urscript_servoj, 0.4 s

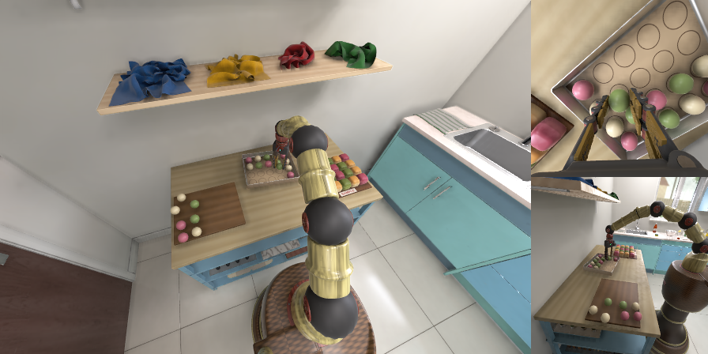R joints 11 45 21 59 0 56 30, 764 -147 919, 0 0 -100, 66 75 0, 42. Torso joints 256. Base. Camera 54 167 1742, 61 -19 -77, -29 -96 0
servoj([0.1989, 0.7829, 0.3633, 1.0220, -0.0002, 0.9723, 0.5175])
rq_move(173)
set_torso([0.256])
set_base([0.000, 0.000, 0.0000])

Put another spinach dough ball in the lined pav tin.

servoj([0.2015, 0.8125, 0.3777, 1.0157, 0.0054, 0.9343, 0.5118])
rq_move(174)
set_base([0.000, 0.000, -0.0001])
